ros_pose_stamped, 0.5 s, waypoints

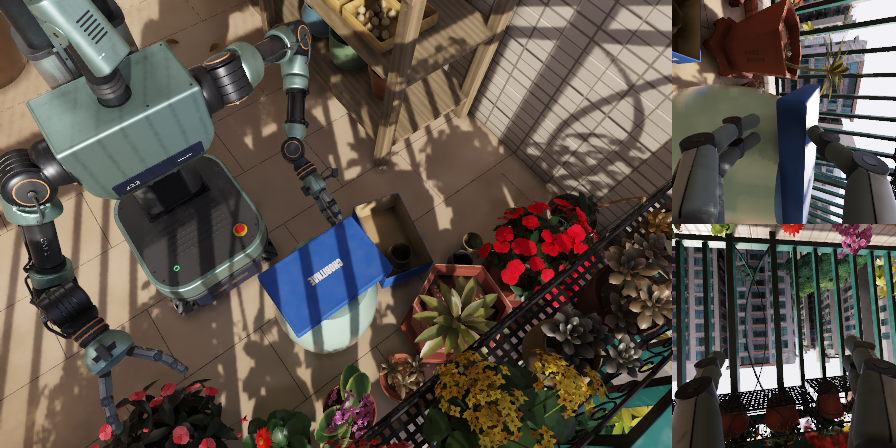R 572 -250 708, 92 14 -37, -15 99 1, 126, tips 0 -75 146, 12 74 147, -12 74 147. L 380 348 457, 93 1 -36, 36 -8 93, 52, tips 0 35 146, 12 -34 146, -12 -34 147. Camera 827 -22 1633, -33 27 -90, 59 81 3
right_pose: {position: {x: 0.5721, y: -0.2499, z: 0.7083}, orientation: {x: -0.058, y: 0.826, z: 0.044, w: 0.558}}
right_gripper: {position: 0.1261}
right_thumb: {thumb_x: 0.0000, thumb_y: -0.0749, thumb_z: 0.1456}
right_index: {index_x: 0.0115, index_y: 0.0737, index_z: 0.1467}
right_middle: {middle_x: -0.0115, middle_y: 0.0737, middle_z: 0.1467}
left_pose: {position: {x: 0.3797, y: 0.3475, z: 0.4571}, orientation: {x: 0.605, y: 0.560, z: 0.419, w: 0.380}}
left_gripper: {position: 0.0517}
left_thumb: {thumb_x: 0.0000, thumb_y: 0.0349, thumb_z: 0.1456}
left_index: {index_x: 0.0115, index_y: -0.0340, index_z: 0.1464}
left_middle: {middle_x: -0.0115, middle_y: -0.0338, middle_z: 0.1466}

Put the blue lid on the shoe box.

right_pose: {position: {x: 0.5723, y: -0.2500, z: 0.7081}, orientation: {x: -0.058, y: 0.826, z: 0.044, w: 0.558}}
right_index: {index_x: 0.0115, index_y: 0.0736, index_z: 0.1468}
right_middle: {middle_x: -0.0115, middle_y: 0.0736, middle_z: 0.1468}
left_pose: {position: {x: 0.3615, y: 0.3295, z: 0.4571}, orientation: {x: 0.591, y: 0.586, z: 0.392, w: 0.391}}
left_gripper: {position: 0.0521}
left_thumb: {thumb_x: 0.0000, thumb_y: 0.0352, thumb_z: 0.1456}
left_index: {index_x: 0.0115, index_y: -0.0343, index_z: 0.1464}
left_middle: {middle_x: -0.0115, middle_y: -0.0342, middle_z: 0.1467}
